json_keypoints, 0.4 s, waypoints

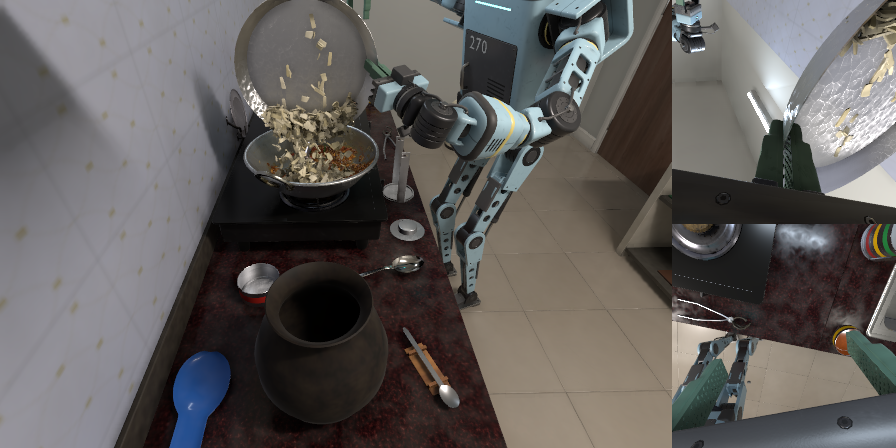R 402 -360 1222, 1 0 -100, 17 -99 0, 110. L 602 290 1226, 26 -92 30, 96 26 -2, 4. Base. Camera 916 1062 1453, -22 -75 -62, -96 29 -1
{"right": {"points": [400.7, -360.2, 1341.8, 391.3, -295.8, 1221.9, 412.9, -424.0, 1221.8]}, "left": {"points": [571.3, 400.1, 1190.6, 613.5, 292.7, 1225.9, 590.6, 286.5, 1226.3]}, "base": [0.0, 0.0, 0.000]}

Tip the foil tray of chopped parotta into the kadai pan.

{"right": {"points": [400.5, -360.3, 1341.9, 391.1, -295.9, 1221.9, 412.7, -424.1, 1221.9]}, "left": {"points": [574.9, 411.1, 1171.0, 618.0, 312.3, 1224.6, 598.8, 307.3, 1227.1]}}
